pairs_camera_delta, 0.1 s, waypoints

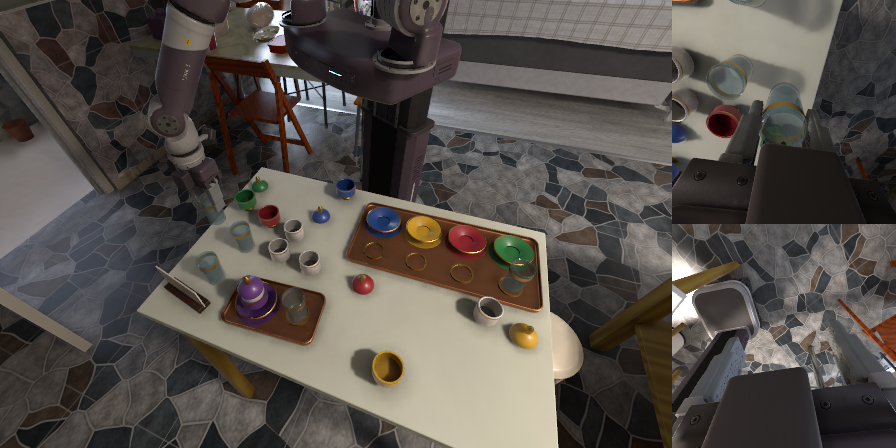R -433 -564 980, 4 67 74, -62 -57 55, 94. L -302 -53 743, 4 67 74, -91 -28 30, 45. Base. Camera 1433, -4 -67 -74

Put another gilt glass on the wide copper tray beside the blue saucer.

R: position x=+0 y=+0 z=-1 rotation rx=+0.0 ry=-0.1 rz=+0.1 | L: position x=+25 y=-10 z=-22 rotation rx=+0.0 ry=+2.6 rz=+1.8 grip=-9 | base forward=+0 left=+0 turn_left=+0.0
